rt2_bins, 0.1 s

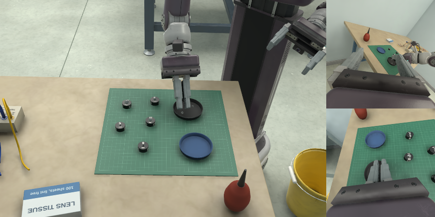R 495 113 889, 48 57 -67, 76 -65 0, 9. L 282 268 1007, 99 -1 -14, 2 -97 25, 94. Camera 1021 487 1464, -56 -47 -68, -66 75 3

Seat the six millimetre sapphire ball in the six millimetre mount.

0 128 128 125 128 128 128 229 128 128 128 128 128 128 0
